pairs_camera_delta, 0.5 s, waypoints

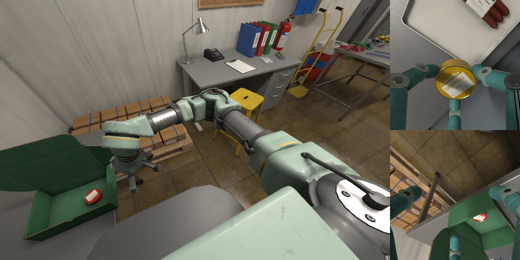R -222 152 512, -23 59 78, -69 47 -56, 104, tips 0 -59 146, 52 31 147, -51 30 147. L -736 541 200, -1 67 75, 1 75 -67, 51, tips 0 34 146, 29 -16 147, -29 -17 146. Base. Camera 648, 0 -67 -74

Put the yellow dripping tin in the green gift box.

R: position x=-1 y=+0 z=+1 grip=+1 thumb thumb_x=+0 thumb_y=+0 thumb_z=+0 index index_x=+0 index_y=+0 index_z=+0 middle middle_x=+0 middle_y=+0 middle_z=+0 | L: position x=+78 y=-143 z=+126 rotation rx=+1.0 ry=+24.2 rz=+30.2 grip=-15 thumb thumb_x=+0 thumb_y=-9 thumb_z=-3 index index_x=-13 index_y=+7 index_z=-4 middle middle_x=+11 middle_y=+7 middle_z=-4 | base forward=+0 left=+0 turn_left=+0.0
